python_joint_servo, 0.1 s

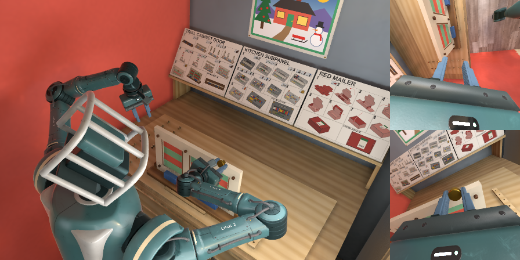R joints 97 36 -104 134 13 -94 -65, 496 -101 327, 97 0 -24, -5 -98 -21, 28. L joints 125 51 -85 108 109 -105 -54, 408 217 449, 25 0 -97, -89 40 -23, 36. Torso joints 430. Base. Camera -256 -565 1154, 62 49 -61, 64 -77 3
right.servo_j([1.698, 0.630, -1.810, 2.332, 0.224, -1.639, -1.142])
right.gripper.move(0.028)
left.servo_j([2.175, 0.887, -1.482, 1.878, 1.907, -1.840, -0.936])
left.gripper.move(0.036)
torso.move(0.430)
base.move(0.000, 0.000, 0.000)

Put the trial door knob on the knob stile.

right.servo_j([1.631, 0.488, -1.947, 2.271, 0.001, -1.744, -1.137])
right.gripper.move(0.000)
